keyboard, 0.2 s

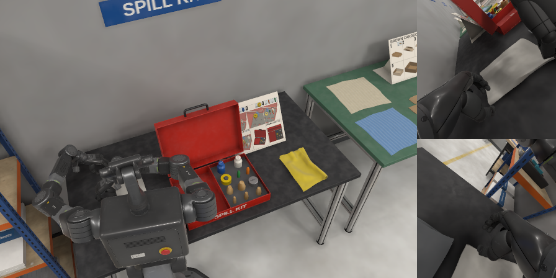R -578 1419 996, 6 100 3, -94 6 -32, 38, tips 15 20 124, 23 73 125, 7 74 126, -10 40 66, -22 39 60. L -651 1418 1174, 6 100 3, -92 7 -37, 38, tips 15 -20 124, 23 -73 125, 7 -73 125, -10 -41 66, -21 -39 60. Base. Camera 1484, -4 71 70, 100 5 0

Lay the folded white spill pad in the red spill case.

R> r1 x1 L> r2 j1 x1
